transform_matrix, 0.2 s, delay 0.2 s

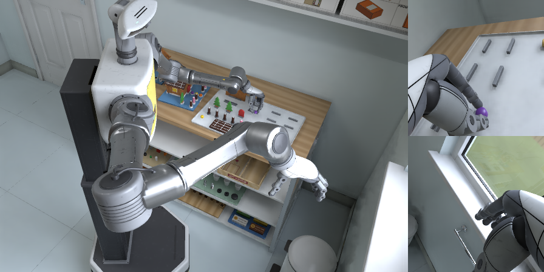R 544 -443 495, 0 0 -100, 100 0 0, 104, tips 9 -10 133, 25 112 135, 7 113 135, -11 113 131. L 622 442 46, 5 -20 -98, -97 -23 0, 5, tips 16 -34 135, 17 -63 136, 7 -48 72, -11 -45 63. Base. Camera 251 -1039 1265, 5 72 -69, 100 -3 4
right matrix: 0.000 1.000 -0.002 0.544 1.000 0.000 0.001 -0.443 0.001 -0.002 -1.000 0.495; gripper: 0.104; thumb: 0.009 -0.010 0.133; index: 0.025 0.112 0.135; middle: 0.007 0.113 0.135; ring: -0.011 0.113 0.131
left matrix: 0.225 -0.973 0.052 0.622 -0.953 -0.231 -0.198 0.442 0.204 -0.005 -0.979 0.046; gripper: 0.005; thumb: 0.016 -0.034 0.135; index: 0.017 -0.063 0.136; middle: 0.007 -0.048 0.072; ring: -0.011 -0.045 0.063
base: 0.000 0.000 0.000

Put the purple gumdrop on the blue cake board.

right matrix: 0.000 1.000 -0.002 0.543 1.000 0.000 0.001 -0.444 0.001 -0.002 -1.000 0.496
left matrix: 0.229 -0.972 0.052 0.620 -0.952 -0.235 -0.198 0.443 0.204 -0.005 -0.979 0.053; gripper: 0.000; thumb: 0.016 -0.040 0.133; index: 0.018 -0.056 0.134; ring: -0.011 -0.044 0.063
